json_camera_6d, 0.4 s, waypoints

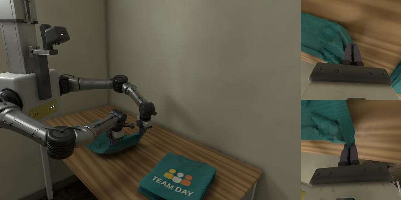R -208 236 1139, -22 85 48, 65 50 -58, 4. L -49 196 1284, -16 83 53, 65 49 -58, 4. Base. Camera 690, 3 -96 -29
{"right": {"position": [-0.208, 0.236, 1.139], "rotation": [0.728, -0.184, 0.661, 0.649, 0.496, -0.577], "gripper": 0.004}, "left": {"position": [-0.049, 0.196, 1.284], "rotation": [0.741, -0.248, 0.624, 0.651, 0.493, -0.577], "gripper": 0.004}, "base": [0.000, 0.000, 0.000]}

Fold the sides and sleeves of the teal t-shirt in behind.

{"right": {"position": [-0.182, 0.285, 1.125], "rotation": [0.727, -0.186, 0.661, 0.643, 0.523, -0.560], "gripper": 0.004}, "left": {"position": [-0.024, 0.246, 1.270], "rotation": [0.745, -0.254, 0.617, 0.643, 0.519, -0.562], "gripper": 0.004}, "base": [0.000, 0.000, 0.000]}
